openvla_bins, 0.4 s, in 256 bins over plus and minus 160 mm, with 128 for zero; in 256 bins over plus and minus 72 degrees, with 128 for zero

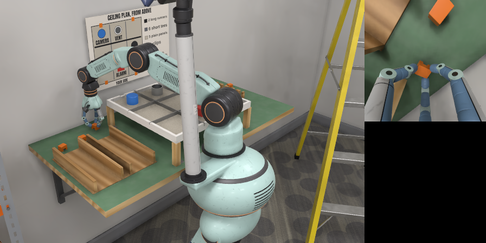R -422 8 1825, 0 88 47, -81 -28 52, 28, tips 0 -26 147, 18 9 148, -17 10 148. Base. Camera 891, 0 -88 -47

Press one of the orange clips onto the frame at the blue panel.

139 69 102 128 132 130 23 128 128 128 128 128 128 128 128 128 128 128 128
